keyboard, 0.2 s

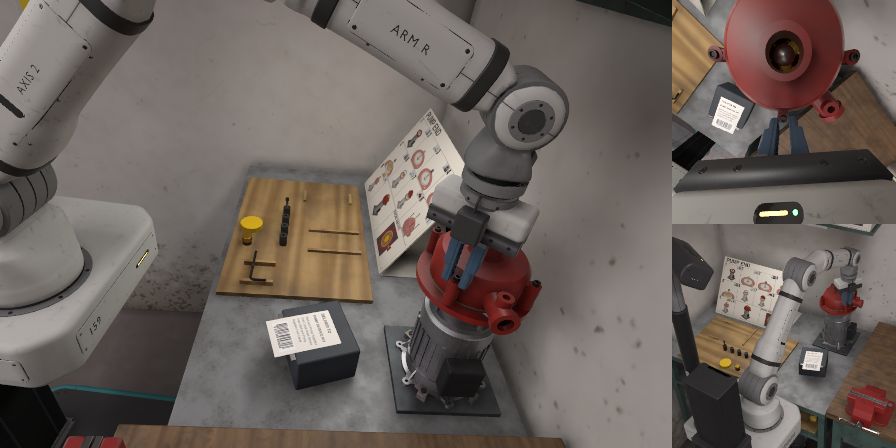R 198 346 397, 0 100 0, 79 0 -61, 13. Base. Camera 637, 6 58 81, 99 -11 0

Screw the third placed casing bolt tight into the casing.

> d2 r1 s1 q22
